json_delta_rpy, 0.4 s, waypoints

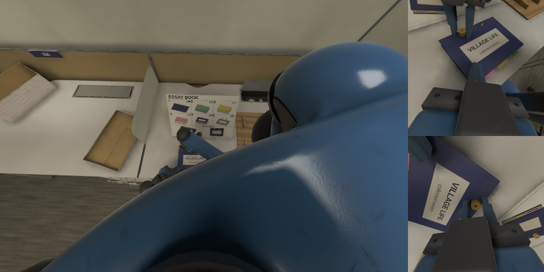R 363 -104 789, 0 0 -100, 99 14 0, 30. L 292 0 792, 14 -81 -56, -99 -17 -1, 0. Base. Head -34 66. Camera 78 -33 1635, 33 -22 -92, -56 -83 0

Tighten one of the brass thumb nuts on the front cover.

{"right": {"position": {"x": -0.1, "y": 0.0, "z": -0.3}, "rotation": {"roll": 0.0, "pitch": 0.0, "yaw": 2.1}, "grip": 0.00}, "left": {"position": {"x": -0.9, "y": 0.1, "z": -4.0}, "rotation": {"roll": 0.5, "pitch": 0.4, "yaw": 0.0}}, "head": {"pan": 0.1, "tilt": 0.0}}
